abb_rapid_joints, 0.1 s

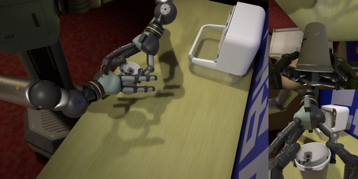R joints 84 -11 -66 48 -56 47 135, 487 334 234, -49 86 -14, 87 49 0, 54, tips 0 -37 145, 23 103 129, 0 35 147, -23 103 129. L joints 90 95 -69 117 -57 37 -18, 482 334 202, 41 -70 -59, 87 50 2, 61, tips 0 43 145, 23 -97 134, 0 -36 147, -23 -94 136. Torso joints 518. Camera 1015 163 781, -61 21 -77, 34 94 -1
T_ROB_R: MoveAbsJ [83.7,-11.4,-65.9,47.9,-55.7,47.4,135.3], vmax, fine, tool0;
T_ROB_R: g_MoveTo 53.9;
T_ROB_R: Set_thumb [0.0,-36.9,144.8];
T_ROB_R: Set_index [23.0,103.2,128.6];
T_ROB_R: Set_middle [0.0,34.7,146.8];
T_ROB_R: Set_ring [-23.0,103.2,128.6];
T_ROB_L: MoveAbsJ [89.5,95.2,-68.5,117.1,-57.2,36.6,-18.5], vmax, fine, tool0;
T_ROB_L: g_MoveTo 61.1;
T_ROB_L: Set_thumb [0.0,42.9,144.7];
T_ROB_L: Set_index [23.0,-96.9,134.2];
T_ROB_L: Set_middle [0.0,-35.9,146.5];
T_ROB_L: Set_ring [-23.0,-94.3,135.6];
Set_torso [518.2];

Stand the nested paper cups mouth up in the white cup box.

T_ROB_R: MoveAbsJ [83.4,-11.3,-66.1,48.0,-55.6,47.3,135.0], vmax, fine, tool0;
T_ROB_R: Set_thumb [0.0,-36.5,145.1];
T_ROB_R: Set_index [23.0,102.4,128.4];
T_ROB_R: Set_middle [0.0,34.9,147.4];
T_ROB_R: Set_ring [-23.0,102.4,128.4];
T_ROB_L: MoveAbsJ [89.5,95.2,-68.5,117.1,-57.2,36.7,-18.5], vmax, fine, tool0;
T_ROB_L: g_MoveTo 46.1;
T_ROB_L: Set_thumb [0.0,40.1,144.4];
T_ROB_L: Set_index [23.0,-98.5,132.6];
T_ROB_L: Set_middle [0.0,-30.6,145.8];
T_ROB_L: Set_ring [-23.0,-94.3,135.7];
